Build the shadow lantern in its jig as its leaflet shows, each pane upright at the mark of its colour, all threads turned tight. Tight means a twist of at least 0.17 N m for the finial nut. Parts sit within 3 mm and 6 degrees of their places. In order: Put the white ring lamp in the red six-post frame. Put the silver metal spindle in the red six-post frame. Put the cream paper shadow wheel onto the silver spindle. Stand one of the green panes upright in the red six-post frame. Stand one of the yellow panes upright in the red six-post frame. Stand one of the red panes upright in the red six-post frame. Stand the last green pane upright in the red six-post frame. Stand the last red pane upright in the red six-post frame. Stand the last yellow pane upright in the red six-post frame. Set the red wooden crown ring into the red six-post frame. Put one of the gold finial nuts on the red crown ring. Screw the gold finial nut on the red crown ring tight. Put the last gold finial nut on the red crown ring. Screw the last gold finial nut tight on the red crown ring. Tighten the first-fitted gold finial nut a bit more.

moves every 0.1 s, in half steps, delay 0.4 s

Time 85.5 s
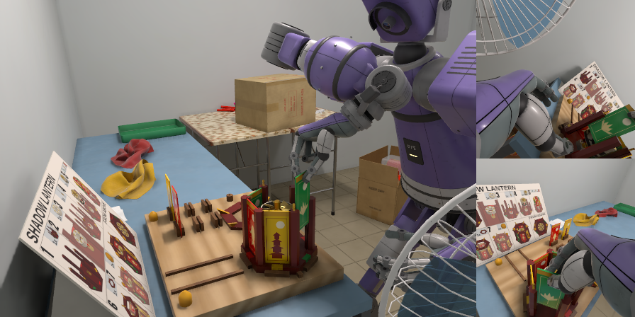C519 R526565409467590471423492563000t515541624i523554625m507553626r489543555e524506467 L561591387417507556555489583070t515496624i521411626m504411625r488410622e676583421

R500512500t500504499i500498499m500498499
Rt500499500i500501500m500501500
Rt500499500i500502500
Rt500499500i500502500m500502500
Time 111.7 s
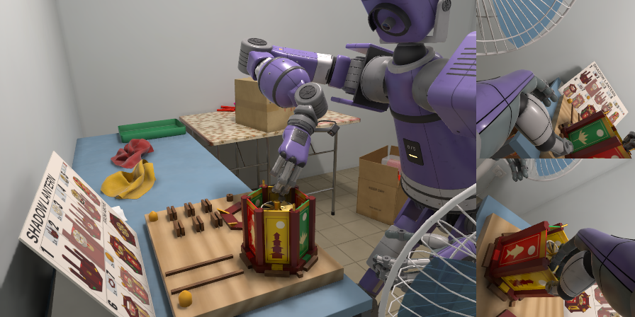C519 R517577432452588500489494401015t515532624i524562625m506561625r490540566e510510520 L561591387417507556555489583070t515496624i521411626m504411625r488410622e677584420

hold
hold
hold
Rt500499501i500502501
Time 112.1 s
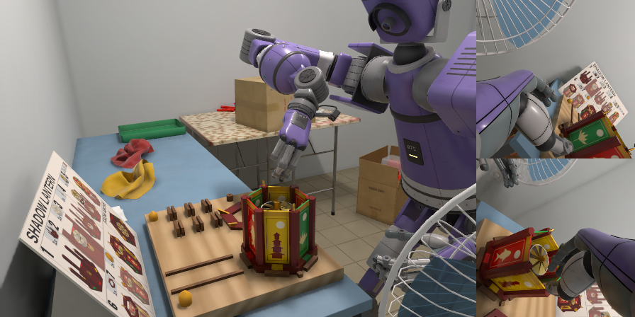C519 R517568432452588500490494401015t515532624i524562625m506561625r490540566e512504522 L561591387417507556555489583070t515496624i521411626m504411625r488410622e677584420

Rt500490502i499513503m499494496
Rt500475503i497528503m499482476
Rt500465500i494535499m500481459
Rt501467496i495529495m501492461
Ri494516496m501499479
Rm500500493
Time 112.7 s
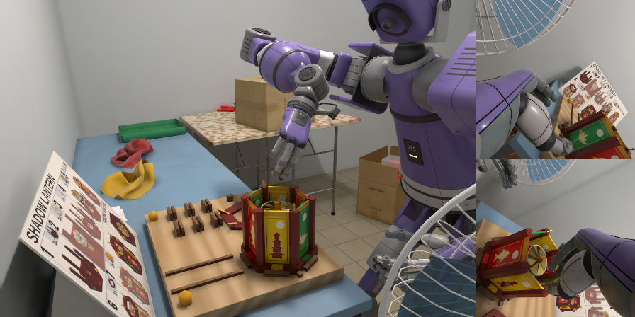C519 R517568432452588500489494401023t515526626i523571627m506557622r490540566e512504522 L561591387417507556555489583070t515496624i521411626m504411625r488410622e677584420

Rm500501495
Rm500501496
hold
hold
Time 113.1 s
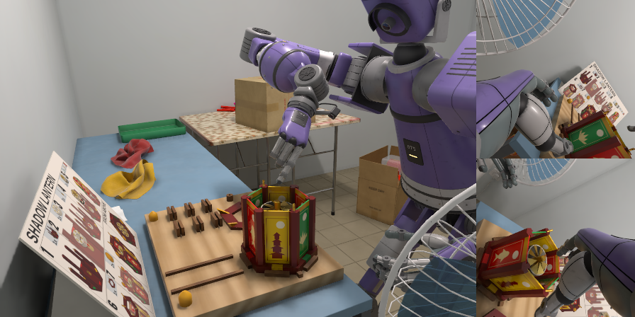C519 R517568432452588500489494401070t516489623i516605624m506543578r490540566e512504522 L561591387417507556555489583070t515496624i521411626m504411625r488410622e677584420

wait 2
R496502504498506498500t499508502i500492502
R491502511496514498500t499514502i500486502
R483504519494524496500t500515500i500484497
R480508526492532497500t500512496i500488493
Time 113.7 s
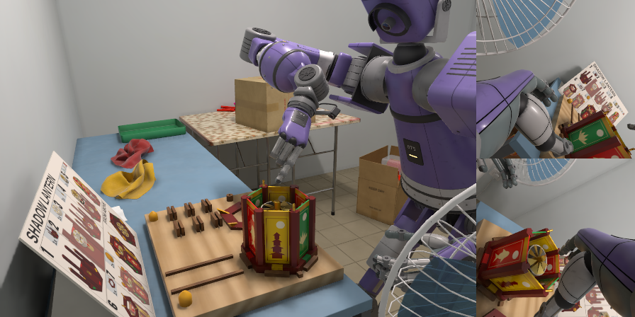C519 R517568432452588500489494401072t516488623i515606624m506543574r490540566e512504522 L561591387417507556555489583070t515496624i521411626m504411625r488410622e677584420

R478510530490536495500t500509490i500490486
R476510532490538495500t500511484i501489486
R474508532492538495500t501509486i501497492e500506506
R476508532492538495500t500505492i501497496
